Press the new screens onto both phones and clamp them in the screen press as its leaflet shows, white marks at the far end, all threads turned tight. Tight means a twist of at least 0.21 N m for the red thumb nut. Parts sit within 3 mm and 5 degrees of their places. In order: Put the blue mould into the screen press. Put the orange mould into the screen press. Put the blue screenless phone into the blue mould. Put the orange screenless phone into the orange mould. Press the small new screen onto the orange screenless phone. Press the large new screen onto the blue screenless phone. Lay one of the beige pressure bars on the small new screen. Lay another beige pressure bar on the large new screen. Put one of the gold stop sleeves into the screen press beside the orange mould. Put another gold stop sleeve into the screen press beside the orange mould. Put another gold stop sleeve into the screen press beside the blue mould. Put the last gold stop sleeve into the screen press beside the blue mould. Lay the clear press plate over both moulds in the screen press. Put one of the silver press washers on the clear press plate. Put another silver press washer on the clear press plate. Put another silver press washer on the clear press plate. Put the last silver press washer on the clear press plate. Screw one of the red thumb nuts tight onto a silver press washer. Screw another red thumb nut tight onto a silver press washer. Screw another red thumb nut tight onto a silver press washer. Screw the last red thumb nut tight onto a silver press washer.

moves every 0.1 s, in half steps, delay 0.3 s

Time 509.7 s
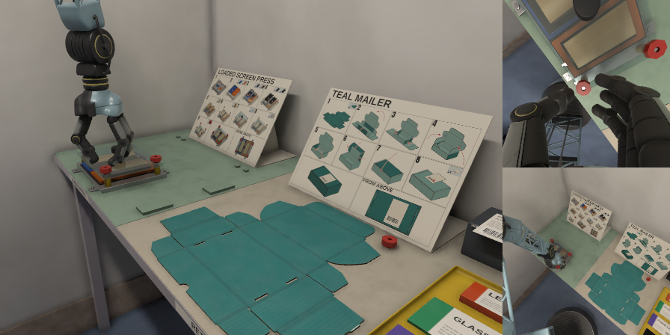C521 R408581481500600500600500506047t500465675i530527677m500535678r470527677e395401449

R652500442500530502500t500501500m500498500e611502460
R654500442500530500500r500501500e608504454
R654500440500530500500
R654500440500530500500
R654498440500530498500
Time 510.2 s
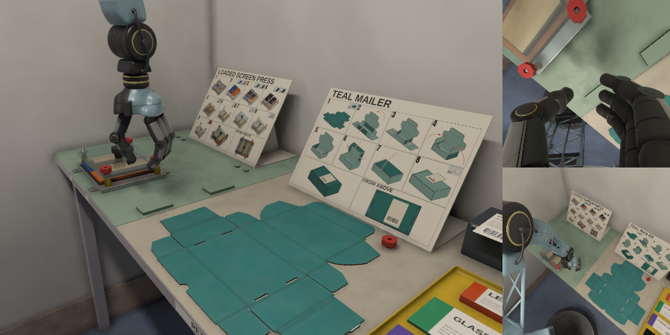C521 R441579468500600500598501482042t500466676i530531678m500532678r470531678e419400440

R654498442500530498500
R652500442500530498500
R654500440500530500500
R652500440500530500500
R652498442500530500500
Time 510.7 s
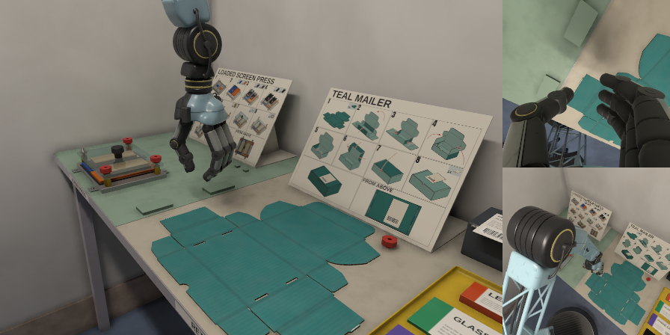C521 R480579453500600500590500457042t500466676i530531678m500532678r470531678e442404427

R652500440500530498500e568538457
R654500440500530498500
R652500440500530498500
R652500442500530498500
R652500442502530498500
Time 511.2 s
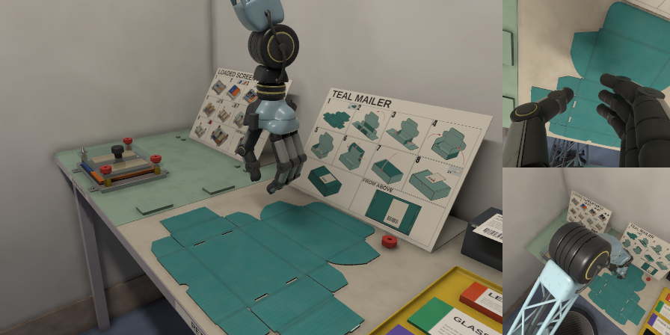C521 R522579436499600500574501433042t500466676i530531678m500532678r470531678e460413416

R652502440502530498500
R648510441500530498500
R637524447500528498500
R609548460500522498500
R578564470502516498500
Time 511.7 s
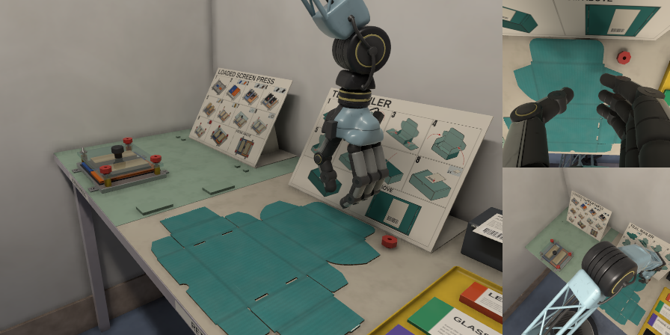C521 R560580422499600500554500416042t500466676i530531678m500532678r470531678e475431408

R540558485502510498500
R515536495
R500514502
R498504500
hold
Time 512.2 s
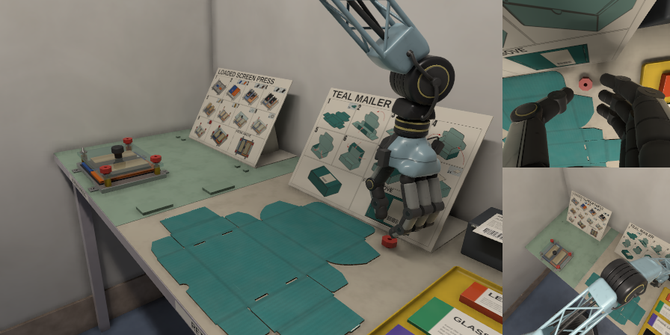C521 R575592416499600500545501411042t500466676i530531678m500532678r470531678e485452403

hold
hold
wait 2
R498498502
hold
hold
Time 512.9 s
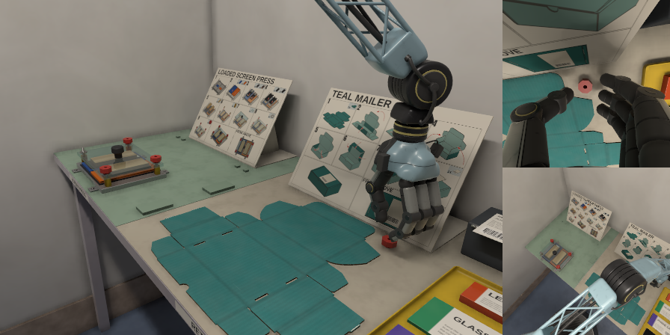C521 R575593416500600500545500411042t500466676i530531678m500532678r470531678e485452403

hold
R498510498
R498520498
R498530498
R498532498
R498532498
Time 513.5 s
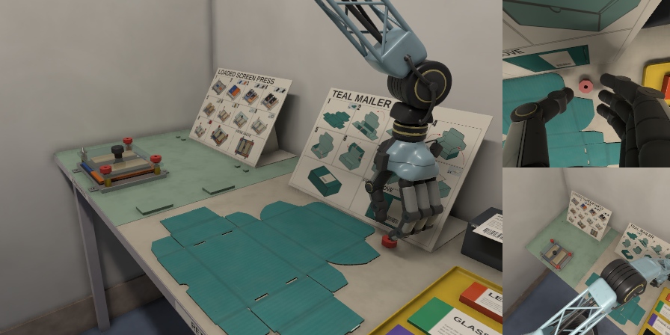C521 R574594417500600500545500411042t500466676i530531678m500532678r470531678e485453403

R500526500
R500518500
R498512500
R500506500
hold
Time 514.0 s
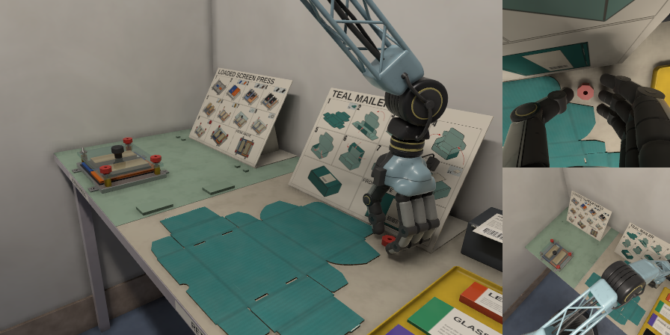C521 R574601416500600500545500411042t500466676i530531678m500532678r470531678e486458403

hold
hold
R498500500500498500500t500504500i500497500m500497500r500497500
Rt500507500i500493500m500493500r500494500
Rt500510500i500490500m500490500r500490500
Rt500502500i500499500m500499500r500499500
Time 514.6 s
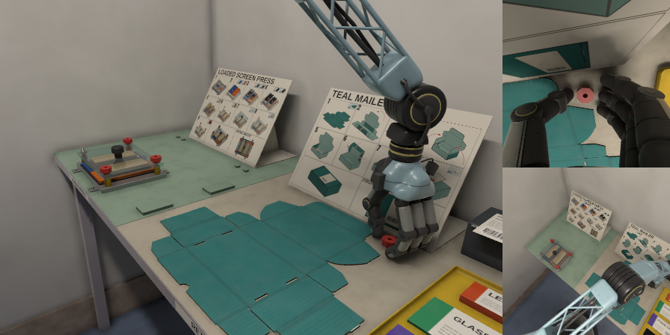C521 R574602416500600500545500411042t500466676i530531678m500531678r470531678e486459403

Rt500506498i500498499m500497499r500497499
R500498500t500510497i500496499m500495499r500496499
R500496500t500511497i500494499m500494499r500494499
R498490502t500508498m500494499
R489476506500492500500m500492498
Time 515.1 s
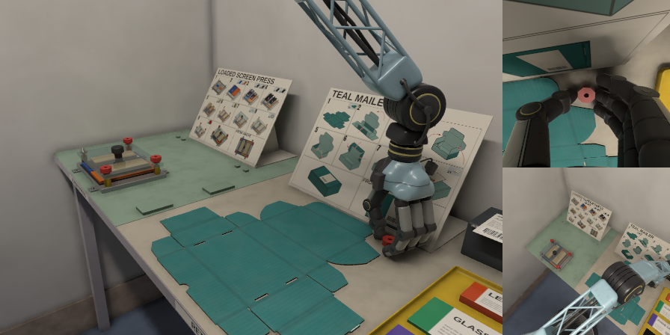C521 R574602416500600500546500411028t500474675i530525678m500525678r470525677e486459403

R472460515500482500500i500498500m500490498r500498500
R441442531500462500500m500490497e475410509
R411432548500446500500
R385426563500430500500t500506499i500499500m500489497r500499500
R367428573498424500500
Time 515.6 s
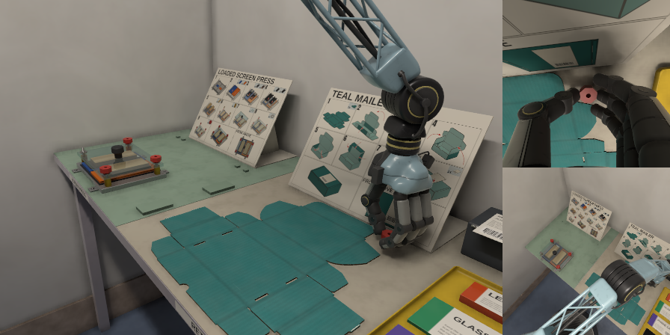C521 R570597418500600500553500415025t500478675i530519677m500526679r470519677e483448404

R356438579498418500500
R350452582498416502500
R350472580498416502500
R352486579498416502500i500499500
R350496582498416502500
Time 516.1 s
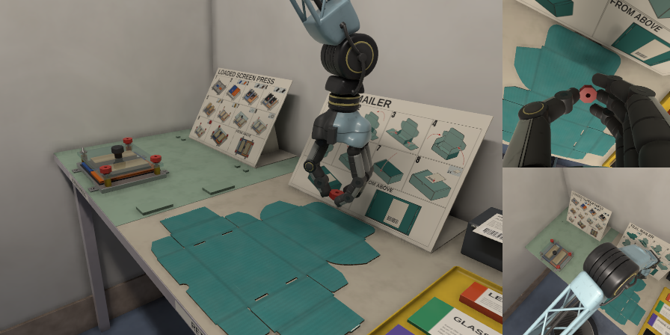C521 R539580435501600500593499463025t500478675i530518677m500526679r470518677e468419410

R350498582500416502500t500506498e454466528
R350500582500416502500t500505498m500491497e455472530
R352500579500416502500t500505499i500501500m500491498e452478537
R352500581498416500500e447482544
R352500581500416500500e445486544
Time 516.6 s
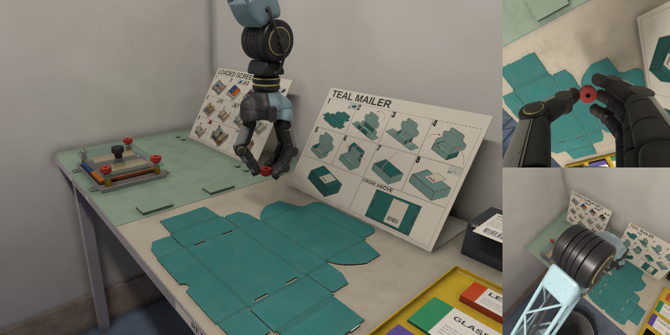C521 R502577455501600500593499536025t500478675i530517677m500526679r470518677e455408418

R350500580500416502500t500504499m500492498
R352500579500416502500r500501501
R352498579500418502500t500503499i500501501
R352500581500418500500m500493498
R352500579500416500500t500502499r500501500
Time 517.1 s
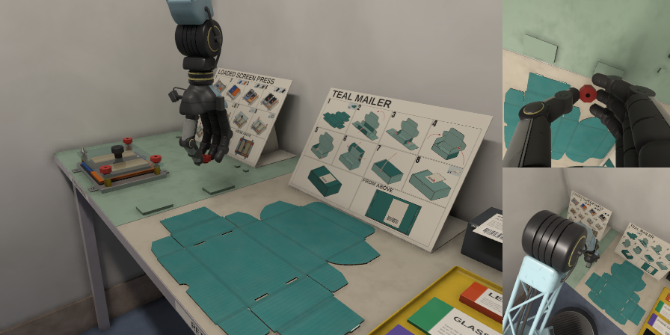C521 R464577476500600500544500590025t500477676i530518677m500526679r470518677e440405430

R350500580500416500500i500501500
R352498579500416502500
R352500579500418502500m500493498e453524543
R352500579500418500500t500505499i500499500m500492498r500499500e455530545
R352500579500416500500t500506498
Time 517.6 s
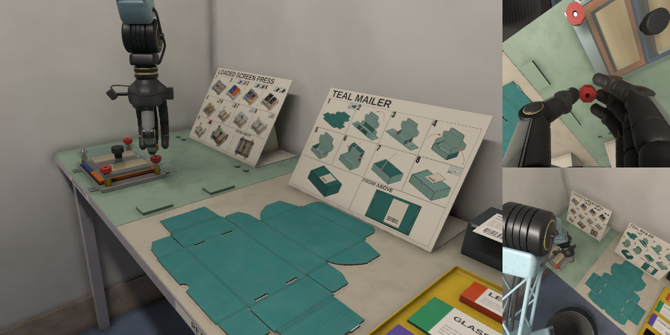C521 R427577496500600500472500596026t500476676i530519678m500525679r470520678e424406442

R352498579502416500500
R355500577502418502500
R370502570502424502500
R396504555500434502500t500504499
R433510536500456500500
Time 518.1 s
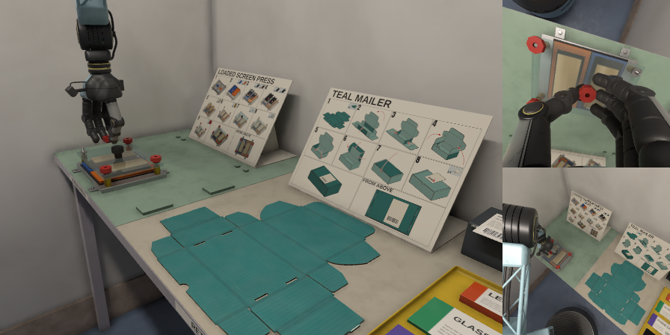C521 R389577516500600500414500552025t500477676i530518678m500525679r470519677e412415454

R467516518502478500500
R489516506502492500500m500493498
Rt500504499
hold
Rr500501500
